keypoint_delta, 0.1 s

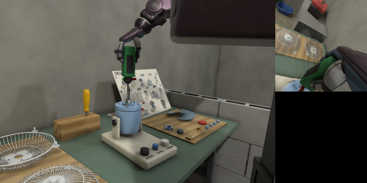R -31 20 673, 0 100 4, -94 1 -34, 36, tips 12 14 104, 17 62 105, 3 63 105, -11 63 102, -24 58 92. Base. Camera 363, 1 20 98, 100 -4 0

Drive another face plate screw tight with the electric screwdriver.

R500504501487500494515499505t502534489i499481495m500489497r501495499l500500500 B500500500
